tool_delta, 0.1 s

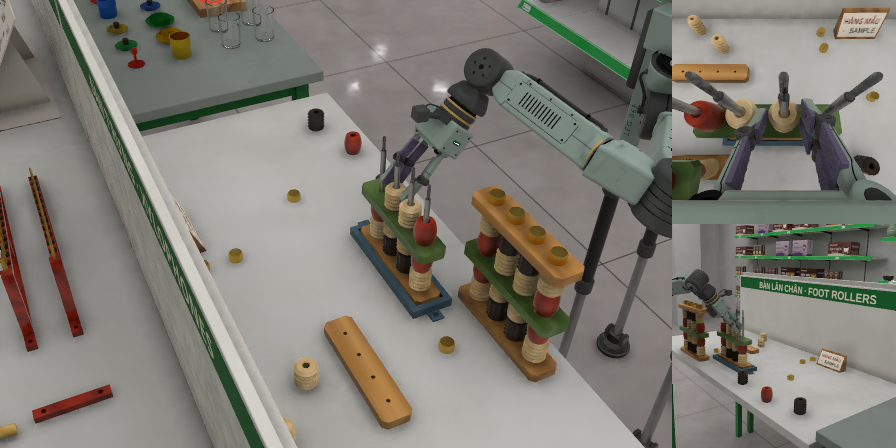R 120 843 1112, -58 77 -28, -43 0 90, 42. Base. Camera 1021, 0 64 77, 100 0 0

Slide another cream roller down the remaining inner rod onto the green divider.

R491501475500500500500 B500500500
